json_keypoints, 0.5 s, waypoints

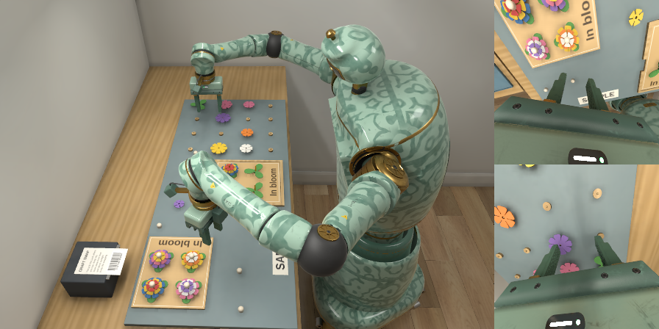R 609 -292 78, -1 0 -100, 100 1 -1, 66. L 532 319 140, -3 -1 -100, -48 -88 3, 39. Base. Camera 407 907 924, 4 -73 -68, -100 -4 -2
{"right": {"points": [610.4, -291.6, 198.1, 566.2, -292.1, 78.5, 652.3, -291.4, 77.7]}, "left": {"points": [536.0, 320.5, 259.7, 517.9, 293.1, 140.7, 546.1, 344.4, 139.0]}, "base": [0.0, 0.0, 0.000]}

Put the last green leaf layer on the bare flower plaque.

{"right": {"points": [669.2, -388.8, 183.9, 625.3, -389.8, 64.2, 711.4, -390.4, 63.6]}, "left": {"points": [536.1, 320.6, 259.6, 518.0, 293.2, 140.5, 546.3, 344.5, 138.9]}, "base": [0.2, 0.2, 0.001]}
